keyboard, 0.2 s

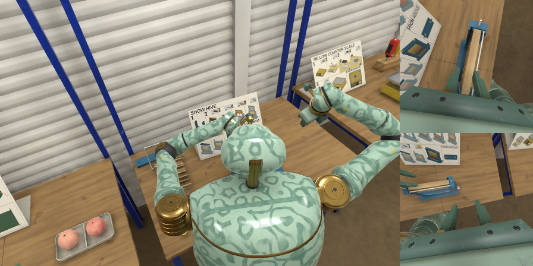R 365 695 740, 4 89 44, 87 -25 43, 40. L 144 871 793, 42 89 20, 42 1 -91, 30. Base. Camera 1139, -7 70 71, 100 9 0

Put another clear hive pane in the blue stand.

L> a46 r5 w10 e1
